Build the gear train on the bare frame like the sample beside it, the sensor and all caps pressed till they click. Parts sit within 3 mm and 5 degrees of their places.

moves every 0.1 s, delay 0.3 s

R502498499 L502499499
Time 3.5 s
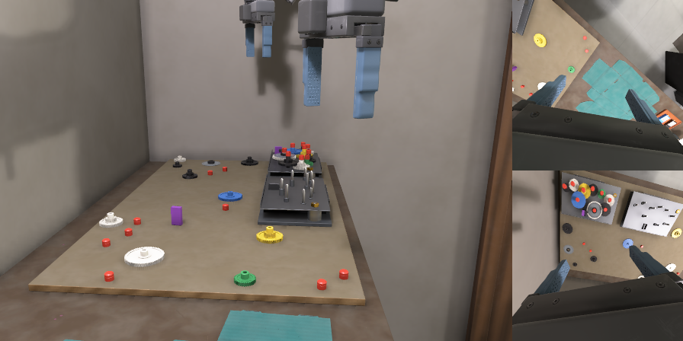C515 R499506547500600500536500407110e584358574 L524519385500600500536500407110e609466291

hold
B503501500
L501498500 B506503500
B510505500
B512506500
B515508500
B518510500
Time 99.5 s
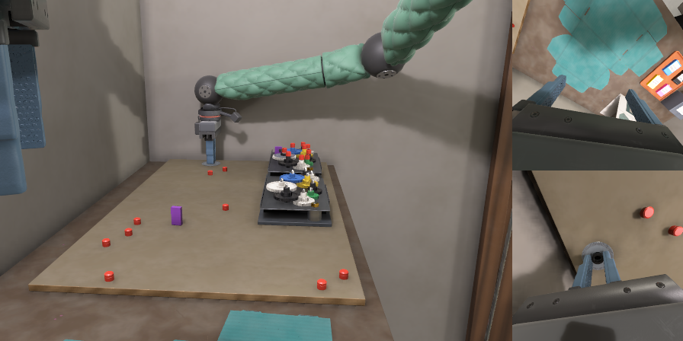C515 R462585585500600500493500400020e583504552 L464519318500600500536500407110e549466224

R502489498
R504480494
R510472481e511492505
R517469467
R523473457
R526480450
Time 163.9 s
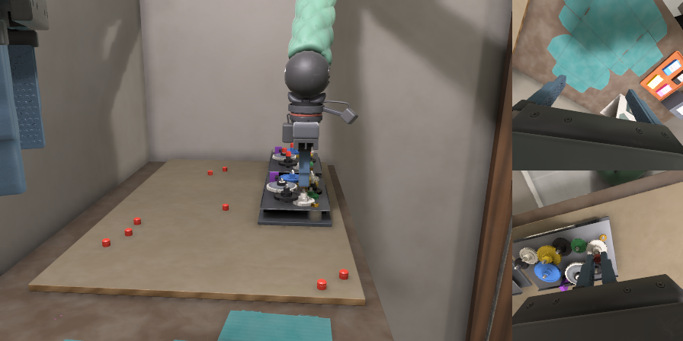C515 R523568469500600500493500400013e549426557 L464519318500600500536500407110e549466224

R502502501
R502504501
R501505500
R501504499
R502503499
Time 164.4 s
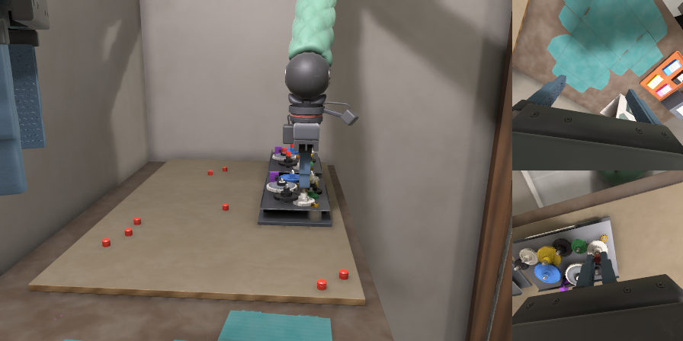C515 R523569469500600500493500400013e549427557 L464519318500600500536500407110e549466224

R502502499
hold
R501501500
hold
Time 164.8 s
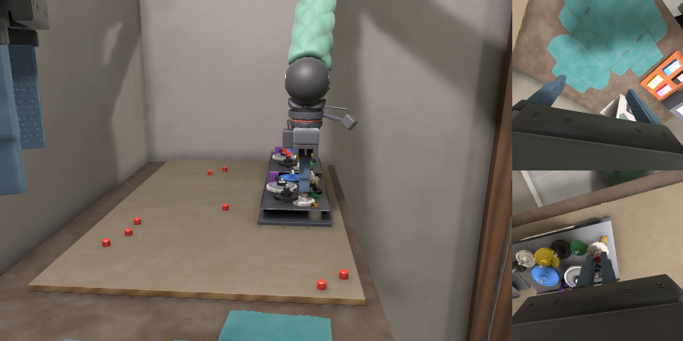C515 R523571469500600500493500400013e549428557 L464519318500600500536500407110e549466224

hold
R501501500500500500510
R501501499500500500508
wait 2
R502494499
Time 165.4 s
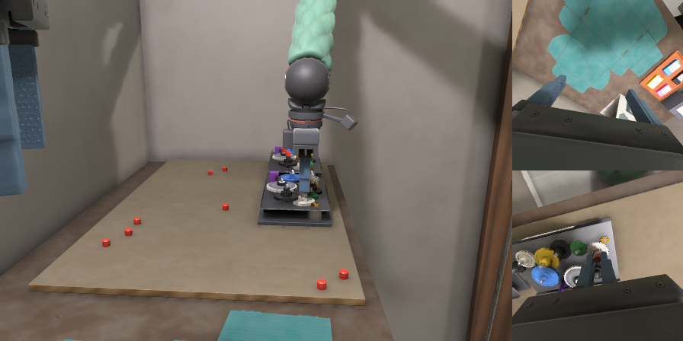C515 R523571469500600500493500400016e549429557 L464519318500600500536500407110e549466224

R502486496
R502485484
R502492465
R501501449
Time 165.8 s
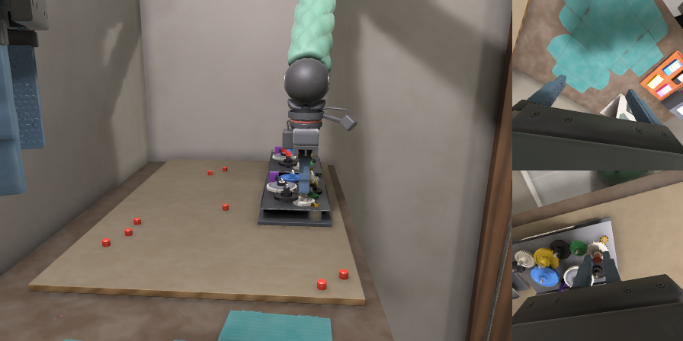C515 R523569468500600500493500400021e549428557 L464519318500600500536499407110e549466224

R500506444
R500507442500500501510
R501507441
R502506440e482586474
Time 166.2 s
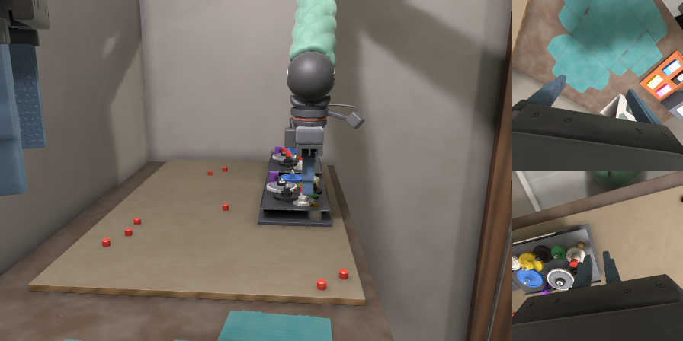C515 R523569451500600500493500400021e545448556 L464519318500600500536500407110e549466224

R502506442500500500500
R502506442
R502507445
R501506448
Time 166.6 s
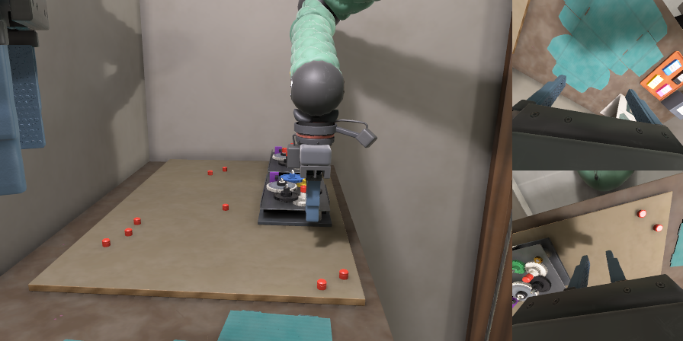C515 R524572427500600500493500400031e539483546 L464519318500600500536499407110e549466224

R501504457
R501503468
R502501478
R502500489
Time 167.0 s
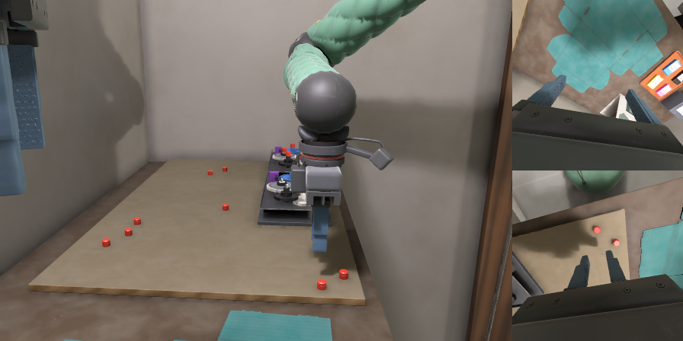C515 R524575406500600500493500400031e533508530 L464519318500600500536500407110e549466224

hold
R501499499
hold
hold
